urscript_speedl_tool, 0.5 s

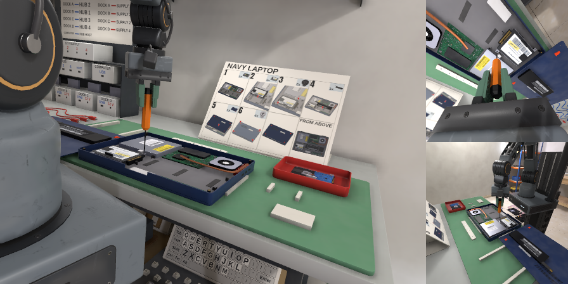R -142 104 660, 0 100 0, -91 0 -41, 18. Base. Camera 257, 3 27 96, 99 -12 0

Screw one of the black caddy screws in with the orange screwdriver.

speedl(in_tool([0.002, 0.008, 0.000, -0.01, -0.01, -2.24]), a=5)
rq_move(232)
set_base([0.000, 0.000, 0.000])
